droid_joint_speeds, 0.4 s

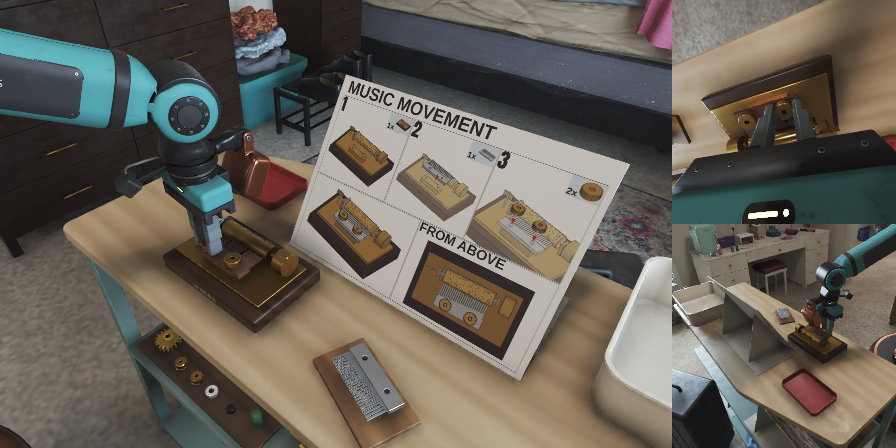R joints 11 3 109 0 68 -15, 654 -110 839, 0 0 -100, -7 100 0, 24. Camera 443 -643 1304, 52 59 -62, 75 -66 1

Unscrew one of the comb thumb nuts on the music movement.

[0.00, 0.00, 0.00, -0.01, 0.00, -2.08, 1.00]
